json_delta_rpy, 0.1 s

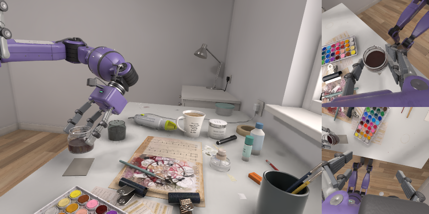R 547 -127 315, 0 0 -100, 0 -100 0, 128. L 554 171 95, -33 -63 -70, -88 47 0, 70. Camera 834 -283 324, -11 96 -26, 99 13 5

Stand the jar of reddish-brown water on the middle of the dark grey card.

{"right": {"position": {"x": 0.0, "y": -0.1, "z": 0.0}}, "left": {"position": {"x": -0.9, "y": -4.7, "z": -10.6}, "rotation": {"roll": 0.0, "pitch": 0.1, "yaw": -0.9}, "grip": 0.47}}
